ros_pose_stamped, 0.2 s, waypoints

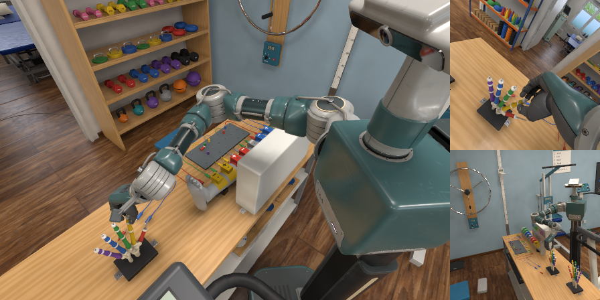R 604 -99 986, 13 10 -99, 86 -50 6, 16, tips 16 32 124, 21 62 125, 4 63 126, -13 62 121, -28 63 110. Base. Camera 340 265 1577, -4 -73 -68, -100 6 -1
pose: {position: {x: 0.6041, y: -0.0986, z: 0.9859}, orientation: {x: -0.862, y: -0.500, z: -0.080, w: 0.009}}
gripper: {position: 0.0159}
thumb: {thumb_x: 0.0156, thumb_y: 0.0315, thumb_z: 0.1242}
index: {index_x: 0.0215, index_y: 0.0618, index_z: 0.1250}
middle: {middle_x: 0.0040, middle_y: 0.0631, middle_z: 0.1256}
ring: {ring_x: -0.0128, ring_y: 0.0616, ring_z: 0.1212}
little: {little_x: -0.0279, little_y: 0.0627, little_z: 0.1095}
base: {forward: 0.0000, left: 0.0000, turn_left: 0.000}

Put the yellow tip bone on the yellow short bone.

pose: {position: {x: 0.6042, y: -0.0986, z: 0.9860}, orientation: {x: -0.862, y: -0.500, z: -0.080, w: 0.009}}
gripper: {position: 0.0174}
thumb: {thumb_x: 0.0146, thumb_y: 0.0305, thumb_z: 0.1242}
index: {index_x: 0.0215, index_y: 0.0619, index_z: 0.1250}
middle: {middle_x: 0.0040, middle_y: 0.0632, middle_z: 0.1256}
ring: {ring_x: -0.0128, ring_y: 0.0635, ring_z: 0.1212}
little: {little_x: -0.0278, little_y: 0.0651, little_z: 0.1095}
base: {forward: -0.0002, left: -0.0001, turn_left: 0.000}
